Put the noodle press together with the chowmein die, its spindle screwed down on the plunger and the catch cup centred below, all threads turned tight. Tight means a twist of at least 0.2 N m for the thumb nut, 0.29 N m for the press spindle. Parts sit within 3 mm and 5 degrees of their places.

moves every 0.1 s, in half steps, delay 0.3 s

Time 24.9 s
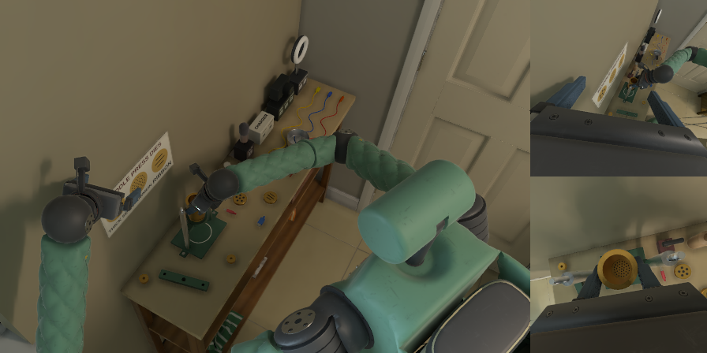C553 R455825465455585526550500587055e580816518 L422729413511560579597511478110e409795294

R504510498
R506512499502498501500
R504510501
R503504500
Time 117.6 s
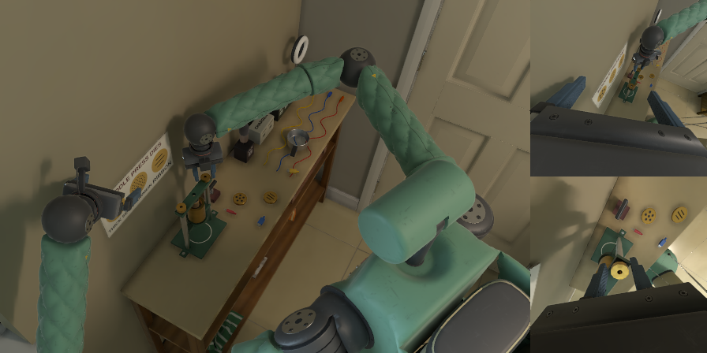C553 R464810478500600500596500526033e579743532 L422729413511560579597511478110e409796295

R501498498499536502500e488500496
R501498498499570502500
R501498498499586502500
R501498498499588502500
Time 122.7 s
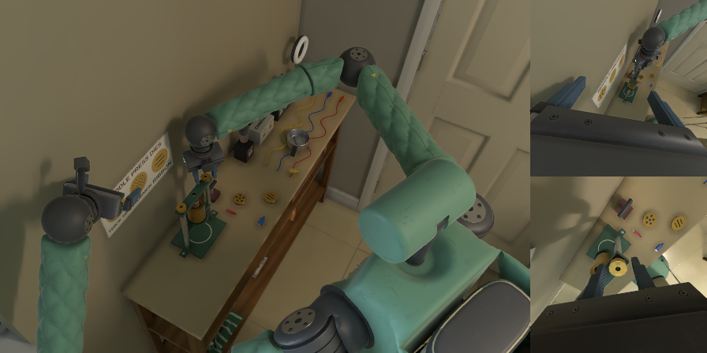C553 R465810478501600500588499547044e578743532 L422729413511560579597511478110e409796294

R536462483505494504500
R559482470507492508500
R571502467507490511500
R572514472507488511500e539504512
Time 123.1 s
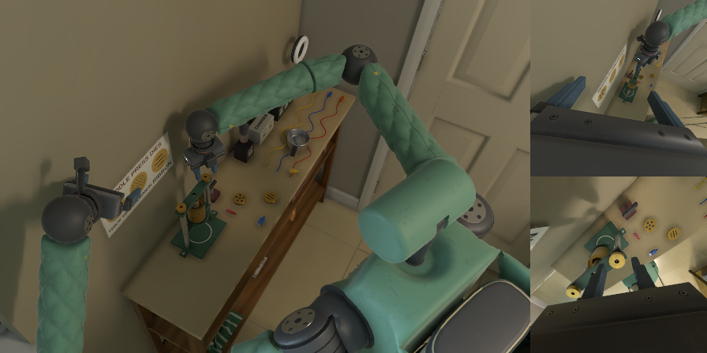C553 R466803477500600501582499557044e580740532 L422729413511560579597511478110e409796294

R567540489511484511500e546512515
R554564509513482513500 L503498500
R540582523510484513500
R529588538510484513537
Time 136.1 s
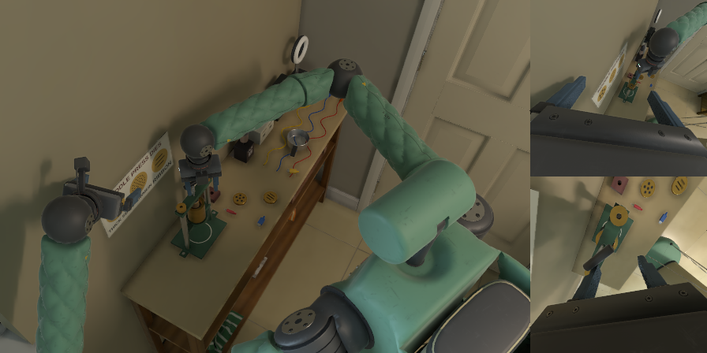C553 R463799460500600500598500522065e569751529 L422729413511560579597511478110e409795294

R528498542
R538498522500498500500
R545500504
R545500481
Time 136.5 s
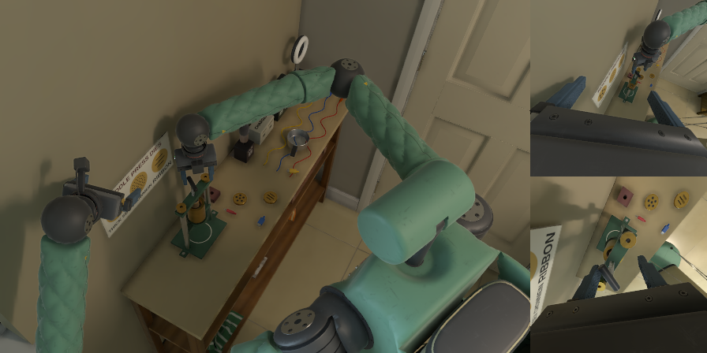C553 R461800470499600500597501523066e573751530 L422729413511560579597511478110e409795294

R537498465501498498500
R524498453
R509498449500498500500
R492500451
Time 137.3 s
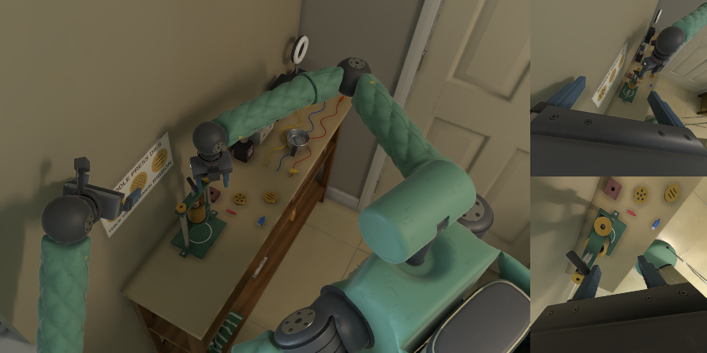C553 R471800463500600500597500525065e576752532 L422729413511560579597511478110e409795294

hold
hold
hold
R489498517
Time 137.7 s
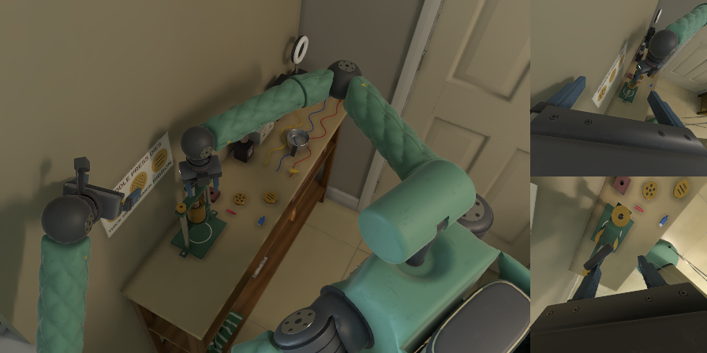C553 R464801459500600500596500527065e570752529 L422729413511560579597511478110e409795294

R476498534500498500500
R480500548
R494500554
R512498550500498503500
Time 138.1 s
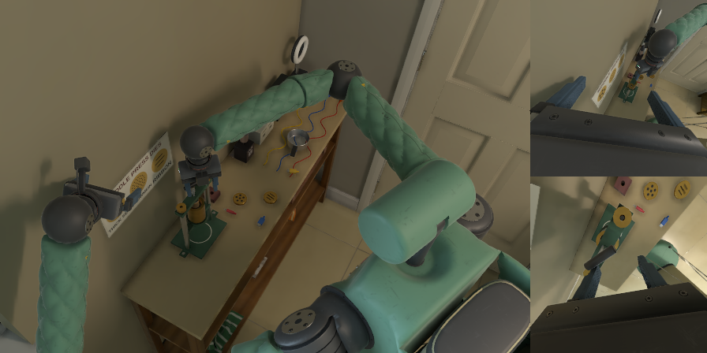C553 R463801461500600500596500527066e569752529 L422729413510560579597511478110e409795294

R529498538
R541498519500498500500
R544498501
R542498482e514502505
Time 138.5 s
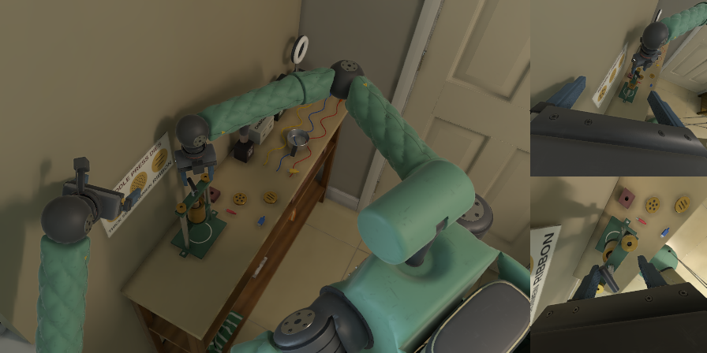C553 R461801471500600500596500529066e573753530 L422729413511560579597511478110e409795294

R537500465500498500500e500500500
R524500453
R509500449500498500500
R491500453500498500500
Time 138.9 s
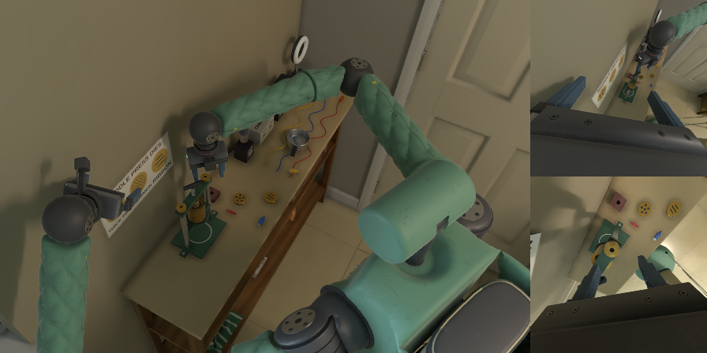C553 R469802472499600500596501529066e580753533 L422729413511560579597511478110e409795294

R477498462500496500500
R467498480
R461498498
R463498519500498500500
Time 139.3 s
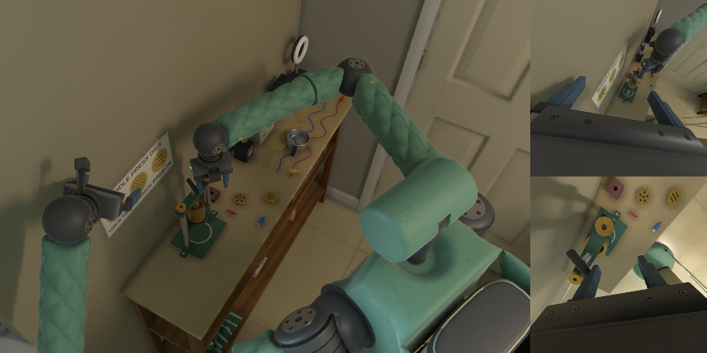C553 R471802464499600500595501530065e576752532 L422729413511560579597511478110e410795293

R469498534
R482500547
R497500553499498502500
R515498549
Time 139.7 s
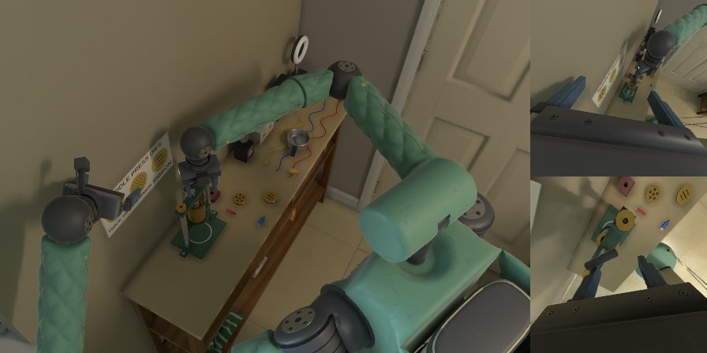C553 R463802462500600500595500532065e570752529 L422729413511560579597511478110e410795294

R529498538
R539498518502498501500
R546498500
R543498480
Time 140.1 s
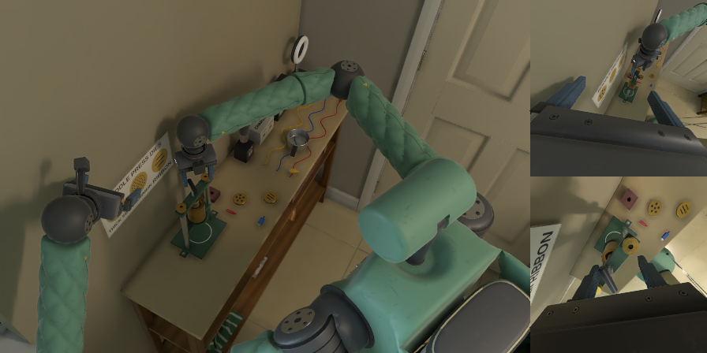C553 R460803470500600499594500534066e573753531 L422729413511560579597511478110e410795294

R537500465500498500500
R524500453
R509500449
R491498453498498499500
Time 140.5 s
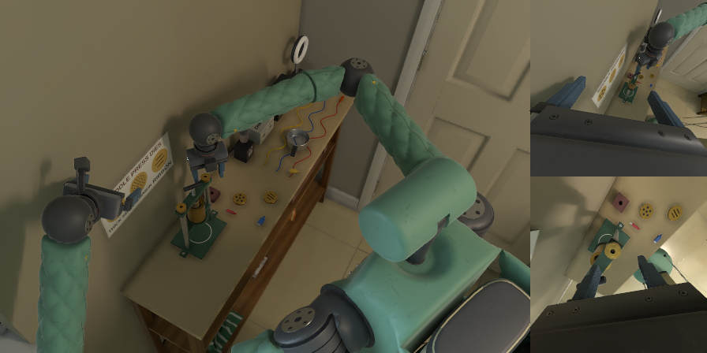C553 R469803473499600500594501535066e580753533 L422729413511560579597511478110e410795293

R478498463
R466498481500496500500
R461498495
R459498491500488500500
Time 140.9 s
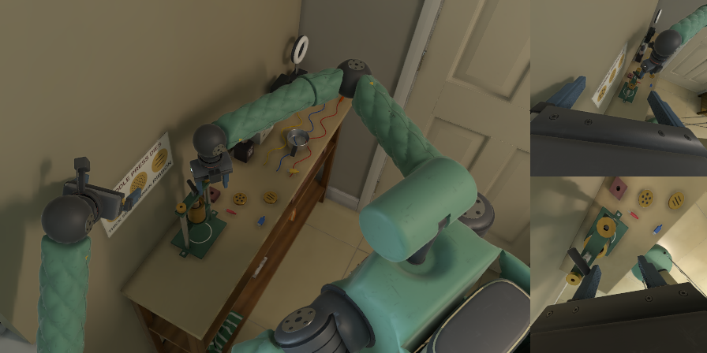C553 R471803464499600500594501535065e577754532 L422729413511560579597511478110e410795293

R464498485500478500500
R471496508500474500500
R479496534500476503500
R491496531500486503500
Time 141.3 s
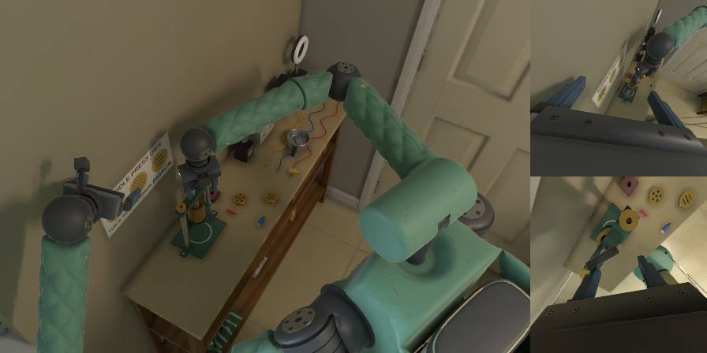C553 R462804460500600500592500540066e568754528 L422729413511560579597511478110e410795294

R499498514
hold
hold
hold
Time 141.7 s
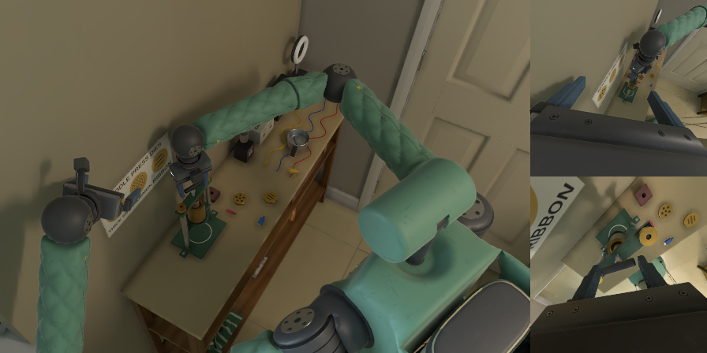C553 R457804464500600500584500554066e567754527 L422729413511560579597511478110e410795294

hold
R504496501500500500478
hold
R503496500
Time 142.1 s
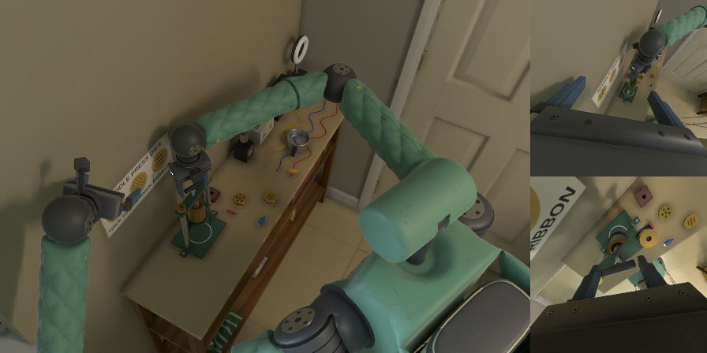C553 R457804464499600500584500554066e566754527 L422729413511560579597511478110e410795294

hold
hold
hold
R503498500500524500500
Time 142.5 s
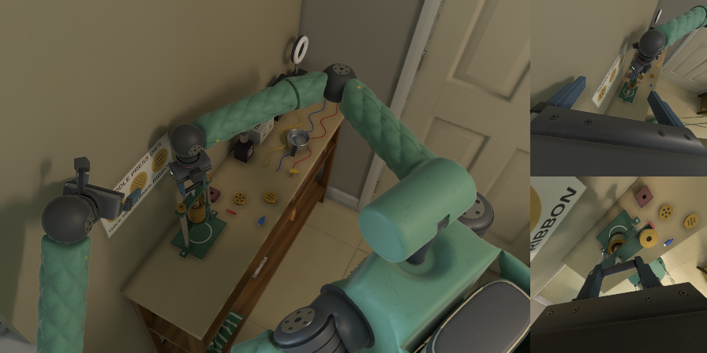C553 R457804464499600500584501554055e566754527 L422729413511560579597511478110e410795294

R503498500500568500500
R503498500500602500500
R503498500500610500500
R504498501500612500500
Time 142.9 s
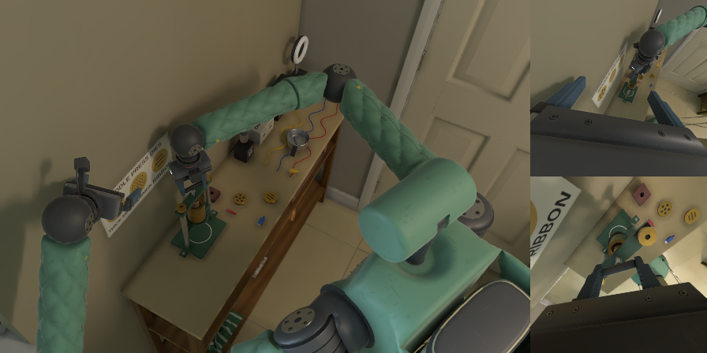C553 R457804464499600500587500549055e566754527 L422729413511560579597511478110e410795294

R504498501499612502500
R504498501499584502500
R504498501500544500500
hold
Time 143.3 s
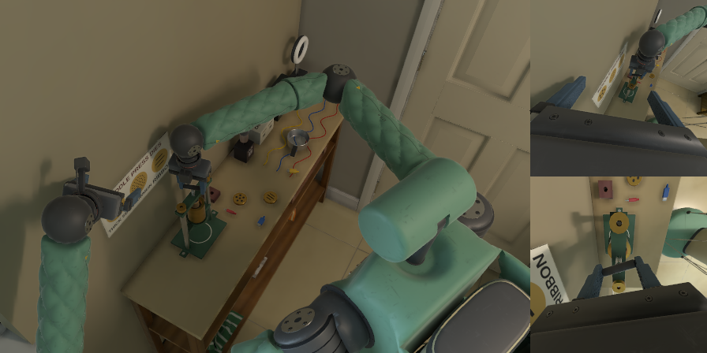C553 R456804464500600500593500463055e566754527 L422729413511560579597511478110e410795294

hold
R504496501500512500500
R504496501500522500500
R504496501500516500500
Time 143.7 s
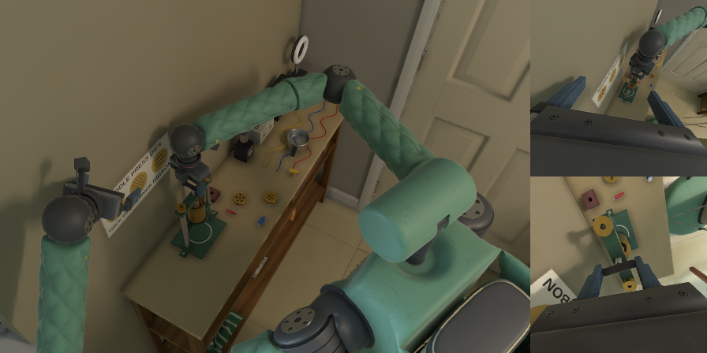C553 R456804464500600500578500438055e566755527 L422729413511560579597511478110e410795294

hold
hold
R504496501500504500500
R504496501500506500500
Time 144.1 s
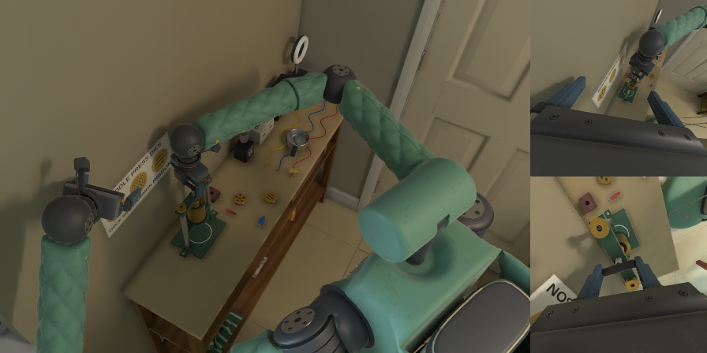C553 R456804464500600500572500431055e566755527 L422729413511560579597511478110e410795294

R504496501500508500500
R504496501500508500500
R502496494e488526493
R496494482502502501500e470588480
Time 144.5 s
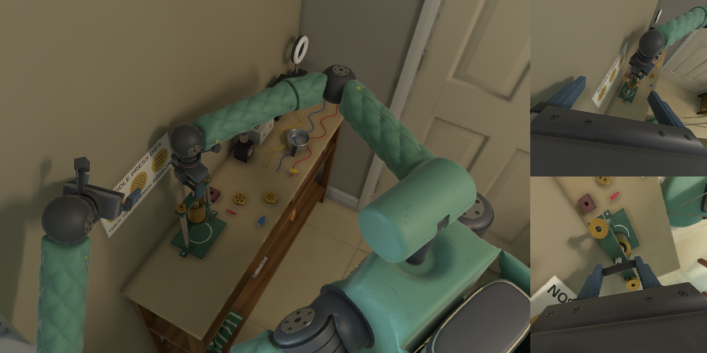C553 R456804464500600500570500429055e566755527 L422729413511560579597511478110e410795294

R494492478e463648466
R495492481499504504500e462678451
R500494493496512505500e474686439
R504496501495514504500e484648445
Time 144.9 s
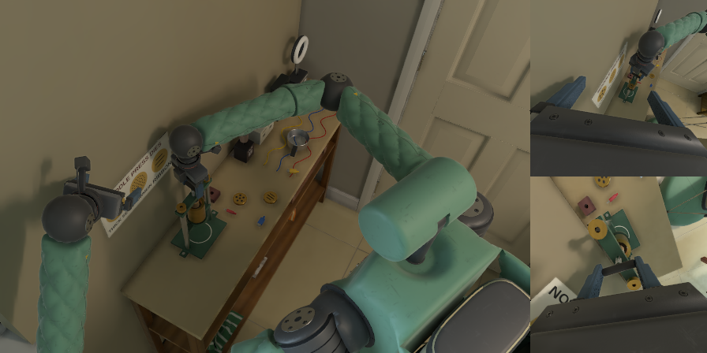C553 R456804464500600501568501427055e565762526 L422729413511560579597511478110e410795294

R504496501
hold
hold
R504496498
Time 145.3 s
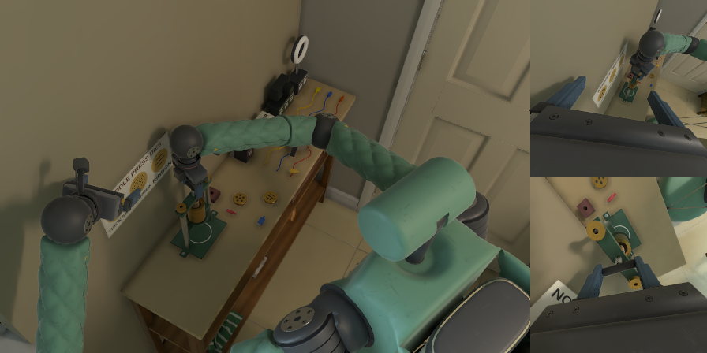C553 R456804464500600502563501423055e561795517 L422729412511560579597511479110e410795293

R504496498497500500513
hold
Re494496498
hold
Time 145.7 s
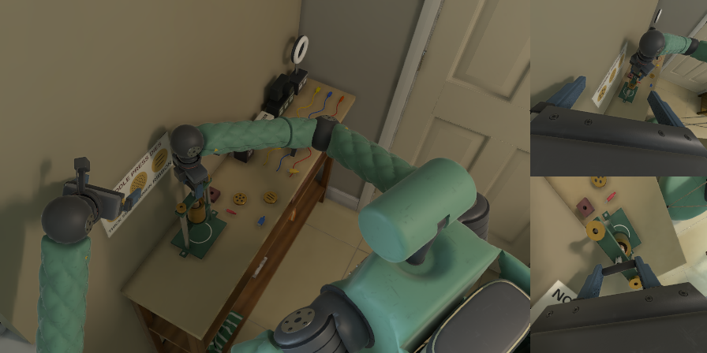C553 R456804464499600501563501422055e561797516 L422729413511560579597511478110e410795293

R503498500500480500500e497474508
R503498500500442500500
R503496500500412500500
R503496500500400500500
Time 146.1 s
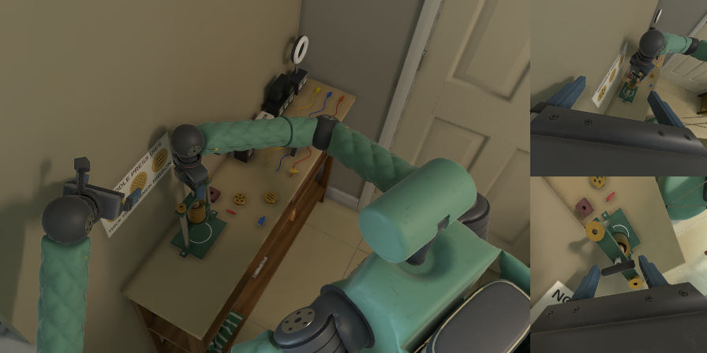C553 R457804464499600500564501423068e561797516 L422729413511560579597511478110e410795294

R503496500501402498500
R503496500500398500500
R503498500500400500500
R503496500500400500500
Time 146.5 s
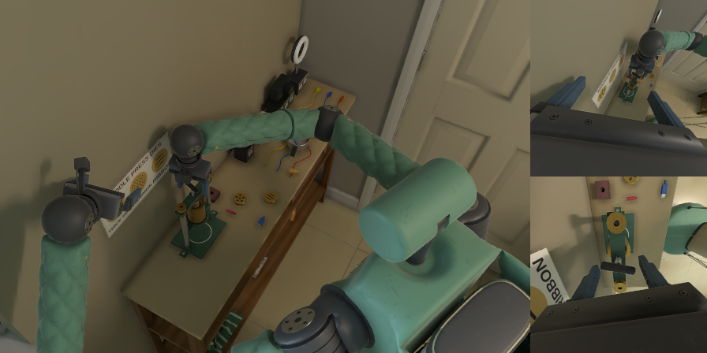C553 R457804464500600500597500477068e562790520 L422729413511560579597511478110e410795294

R503496500500420500500
R504496501500458500500
R503496500499488502500
hold
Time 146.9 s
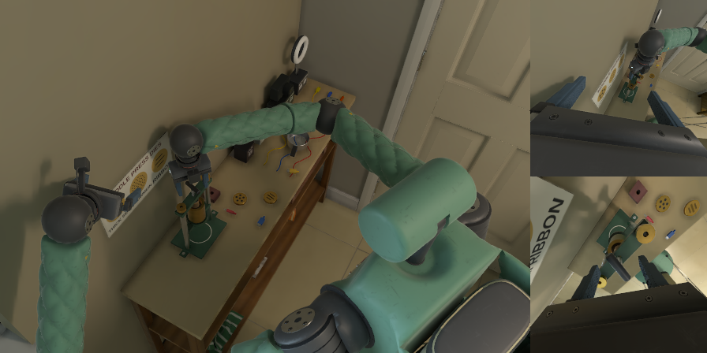C553 R456804464500600500591500540068e563783522 L422729413511560579597511478110e410795294

R503498500500500500460
R504496501500500500460
R504496498500500500460
R504496498502502501460
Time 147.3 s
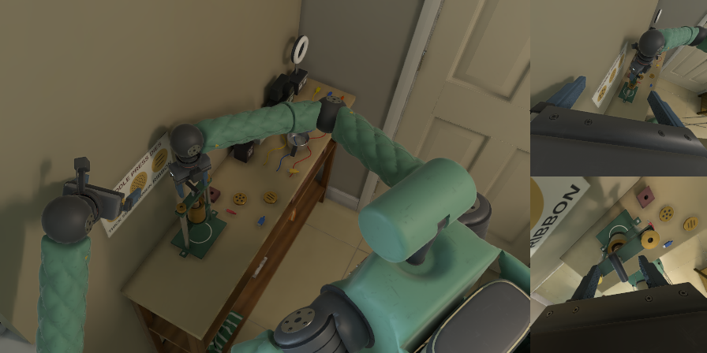C553 R456804464500600500582501557068e564782522 L422729413511560579597511478110e410795294

R503498500502502501460
R503498500500500500472
hold
hold
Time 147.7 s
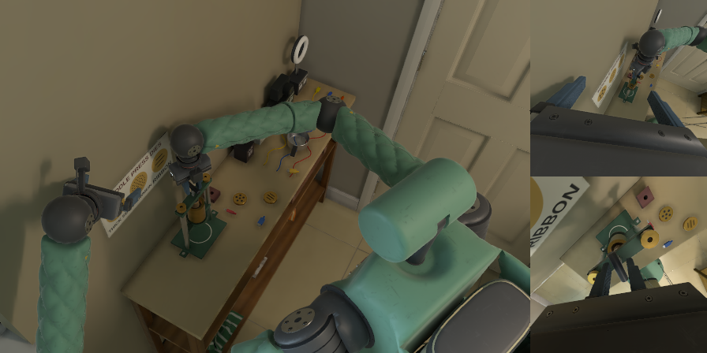C553 R457804464499600500582500557024e563782522 L422729413511560579597511478110e410795294

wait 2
R503498500500510500500e497490500
R503498500500518500500e498468506
R503498500500518500500
hold
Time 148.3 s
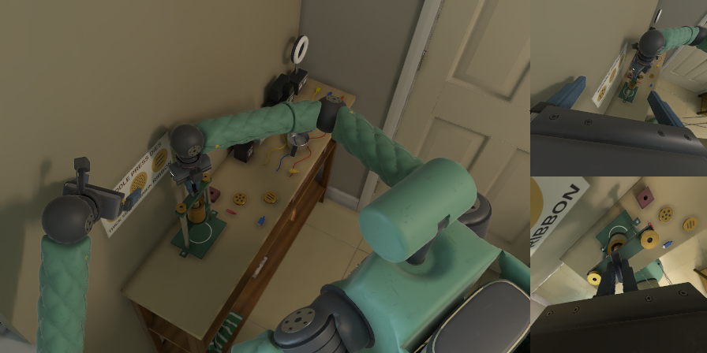C553 R457804464500600500582500557012e564782522 L422729413511560579597511478110e410795294

hold
R503498500500512500531
hold
hold
hold
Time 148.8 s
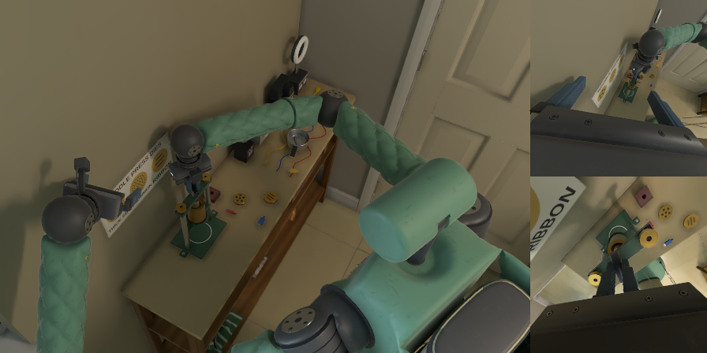C553 R457804464500600500584500554013e564777524 L422729413511560579597511478110e410795294

hold
hold
hold
hold
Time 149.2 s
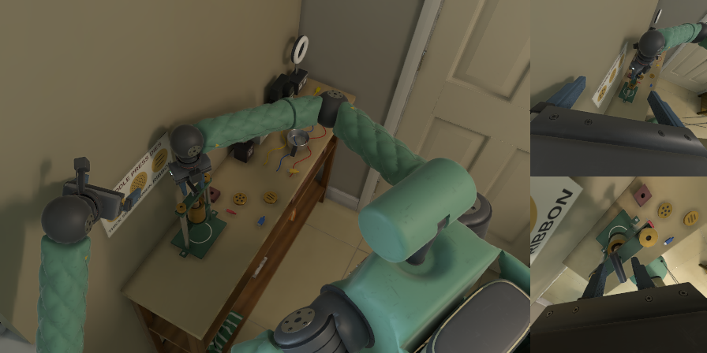C553 R457804464500600500586500551044e564778524 L422729413511560579597511478110e410795294

R503484500e493468502
R503470500e498442509
R509454505e500424510
R517450511502502501500e512424514
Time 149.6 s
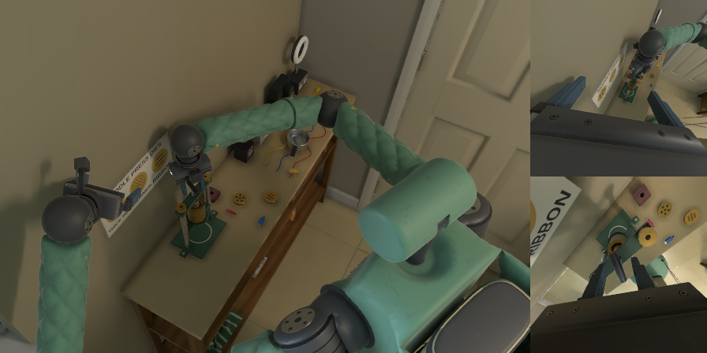C553 R457804464500600500587500550044e564778524 L422729413511560579597511478110e410795294

R532458530504508501500e528432519
R550474546507512501500e546434525
R563496559512516501500e561456529
R570514567513516503500e569486528
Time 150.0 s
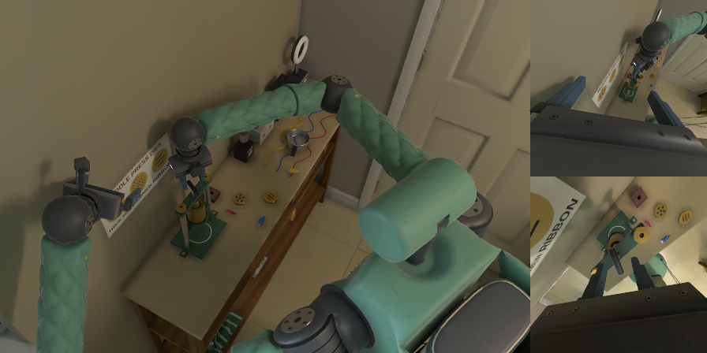C553 R458797465499600501587500549044e566762527 L422729413511560579597511478110e410795294

R571532568512518501500
R570542569513520500500
R569546568514520501500
R568550563514518501500
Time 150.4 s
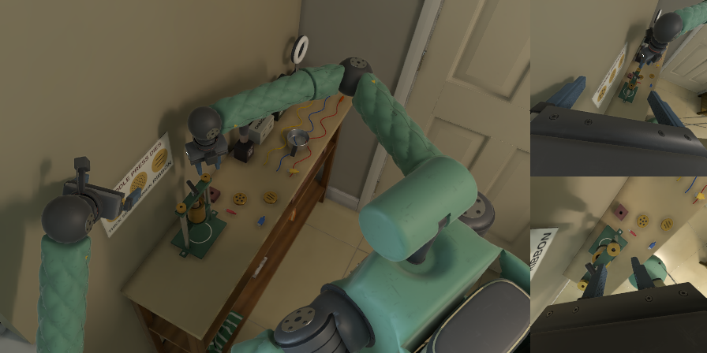C553 R470795477499600509592498539044e581752534 L422729413510560579597511478110e410795293

R569554564514518501500
R568556565514518501500
R565554563514518501500
R567554564514518501500e559518508
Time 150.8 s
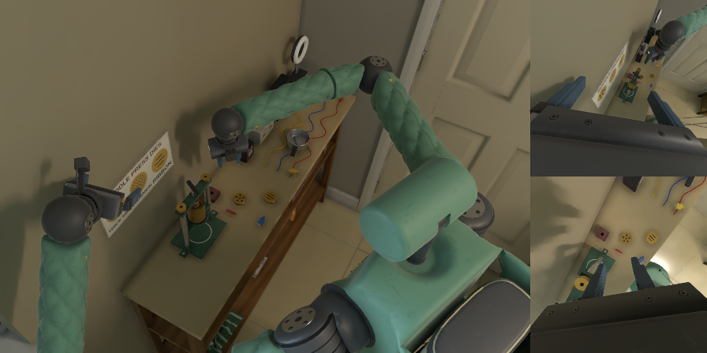C553 R484806492500598519597495525044e597755538 L422729413511560579597511478110e410795293

R568554563513518503500
R568554565513520503500
R568552563514520501500
R569554564514518501500
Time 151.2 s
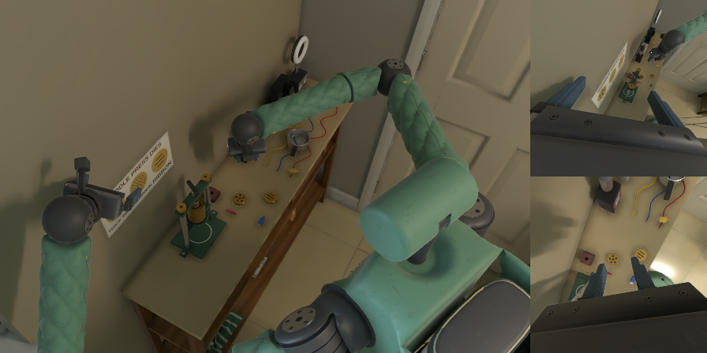C553 R496817504502596528599494513044e612760541 L422729413511560579597511478110e410795293

R569556564514518501500e552522498
R567556564514520501500e550516498
R565554563514518501500
R568554563514518501500
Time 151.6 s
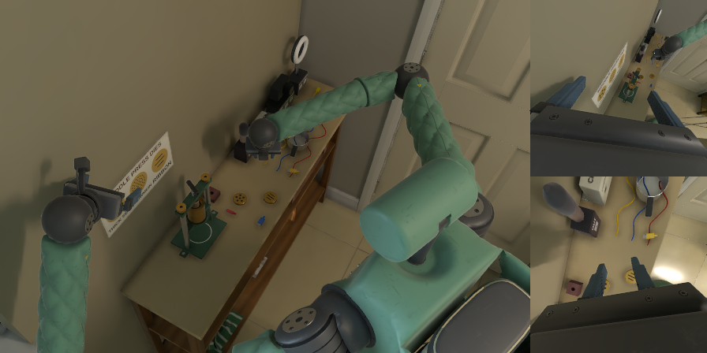C553 R511829518505593537600495498044e627765542 L422729413511560579597511478110e410795293

R568552560513518503500
R560546554513516503500
R547536544510512500500e524512496
R537528534507510501500e517504498
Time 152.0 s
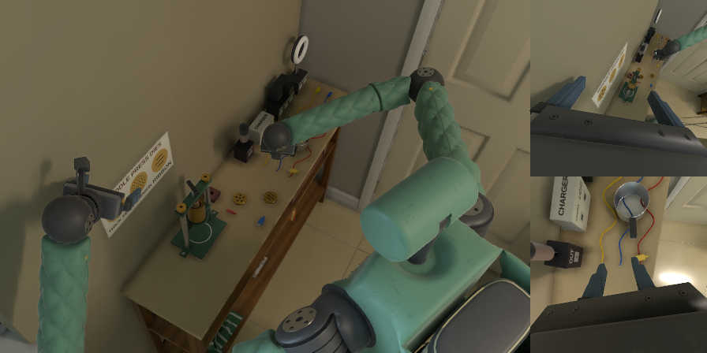C553 R525841532510589545599497484044e640768541 L422729413511560579597511478110e410795293

R524516521504506501500e507508498
R516510512503504500500e501512498
R509502507502502501500e496506499
hold
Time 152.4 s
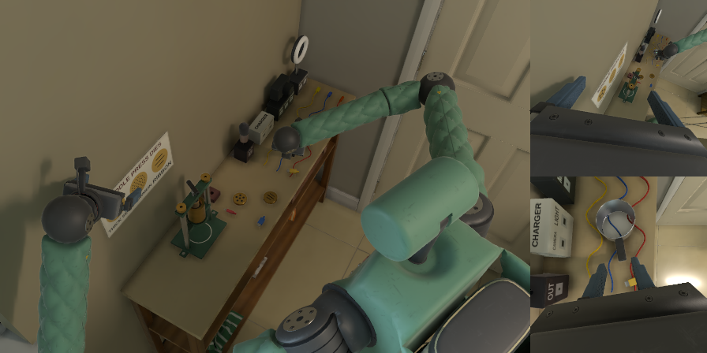C553 R537851543515585551596500473044e648771540 L422729413511560579597511478110e410795293

R504498501
R503498500
hold
hold
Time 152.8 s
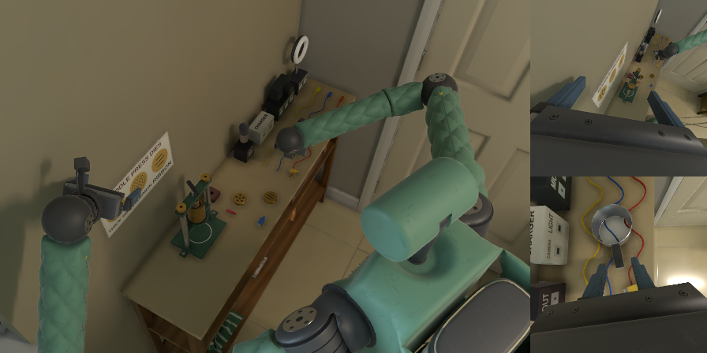C553 R539853545516584552596500471044e650772539 L422729413511560579597511478110e410795293

hold
hold
R501498498
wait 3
R504506505
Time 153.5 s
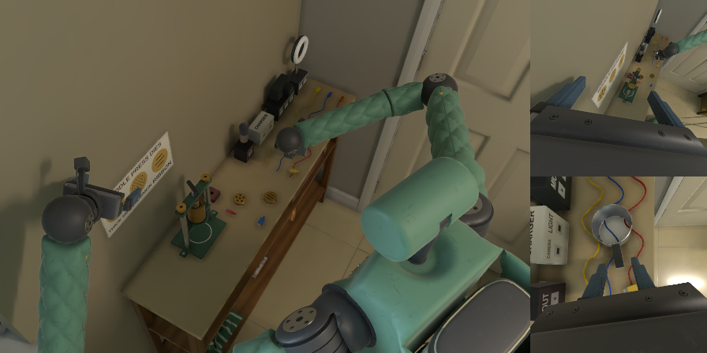C553 R539853545515584552596500471044e650772539 L422729413511560579597511478110e410795293

R506514512
R508526519
R510534523501498498500
R508534522
R507526518
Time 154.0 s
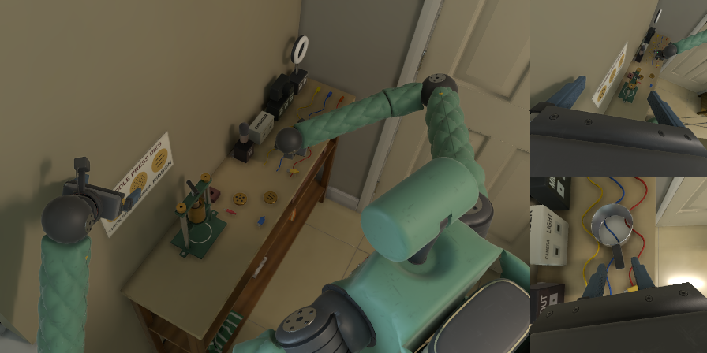C553 R539855546515584552596500471044e650773539 L422729413511560579597511478110e410795293

R506516512
R505510506
R503504502
hold
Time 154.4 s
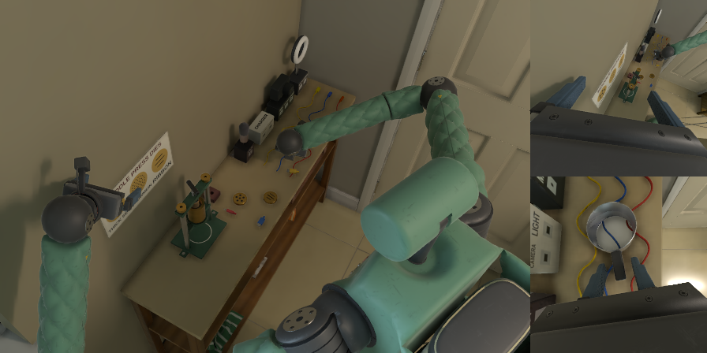C553 R540862551516584552596500472044e650775539 L422729413511560579597511478110e410795293

hold
R503498500499500502464
hold
hold
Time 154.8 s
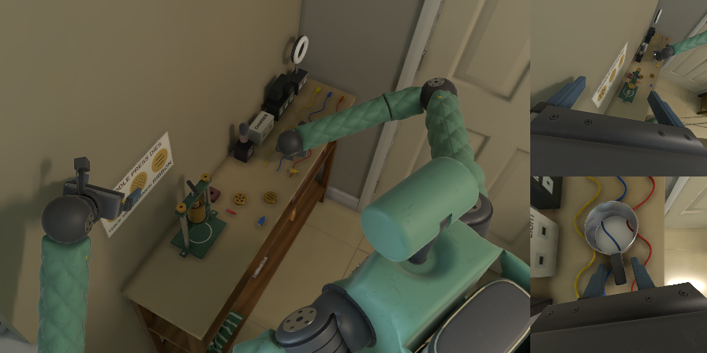C553 R540864552516584552596500472044e651776538 L422729413511560579597511478110e410795293

hold
hold
hold
hold
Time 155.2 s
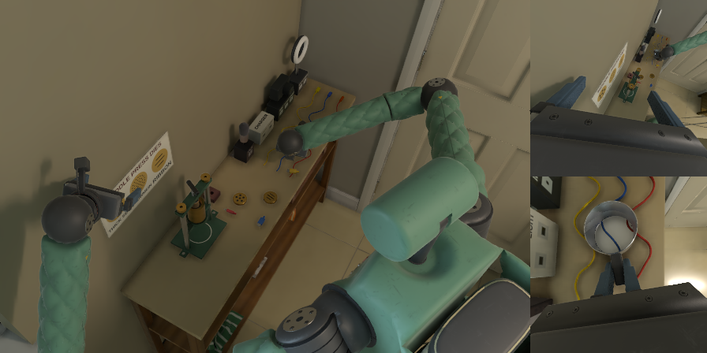C553 R541864552515584552596500472017e651776538 L422729413511560579597511478110e410795293

hold
R503484500e490492503
R501470498
R494458485500496500500
R486452469503488500500
R473462444503478500500
R461478419500472500500e467496507
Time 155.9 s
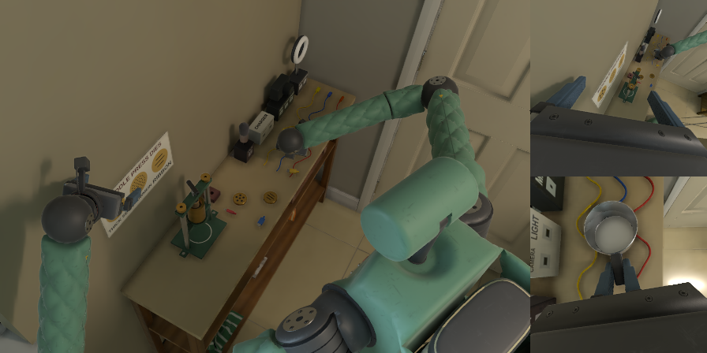C553 R540861552515584552596500472017e651774539 L422729413511560579597511478110e410795293

R454486406500466500500e454498507
R452488402500462500500e448502505
R452488402500464500500e448506505
R453488398500464500500e441506505
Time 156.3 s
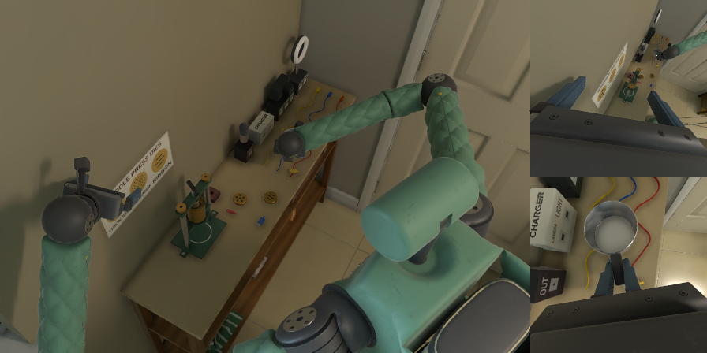C553 R534854540507584554599500486017e648772539 L422729413511560579597511478110e410795293

R451492396500462500500e436506504
R451494399500462500500e435506503
R450496398500462500500e432512500
R451498396499464502500e428514498
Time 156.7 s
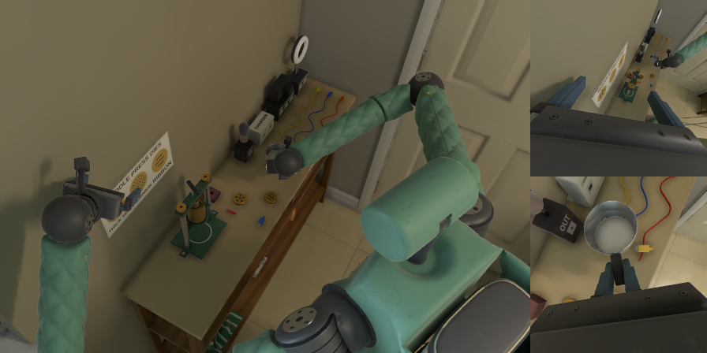C553 R525852522495584555600500510017e638772541 L422729413511560579597511478110e410795293

R451502396499462502500e424514494
R453502400500462500500e422510493
R454504396500462500500e419512490
R453506398500464500500e415518485
